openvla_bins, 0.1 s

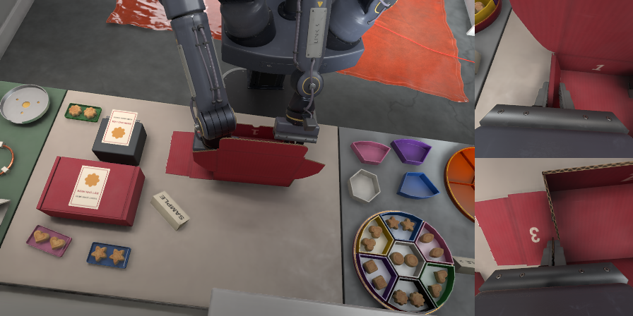R -61 11 871, -7 41 91, 99 10 3, 2. L 142 12 863, -12 89 43, -99 -11 -6, 20. Base. Camera 811, 7 -42 -90

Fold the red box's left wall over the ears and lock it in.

128 128 128 128 128 128 0 128 128 128 128 128 128 0 128 128 128
